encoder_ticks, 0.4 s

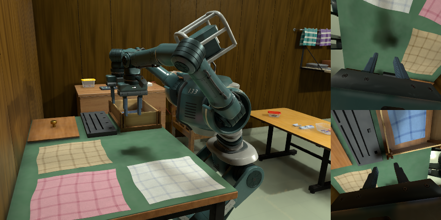R joints 134 46 -110 111 -58 92 -32, 384 -187 161, -1 1 -100, -100 -3 0, 44. L joints 136 18 -110 102 -48 80 -16, 370 28 159, 0 -1 -100, 100 3 0, 44. Torso joints 217. Base. Camera 610 1062 458, -33 -91 -26, -94 34 2
3573,2571,797,3305,1394,3097,1682,44,3593,2257,801,3208,1502,2962,1867,44,217,0,0,2048

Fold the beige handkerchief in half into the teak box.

3549,2540,797,3267,1384,3087,1672,44,3577,2268,789,3189,1485,2967,1840,44,217,0,0,2048
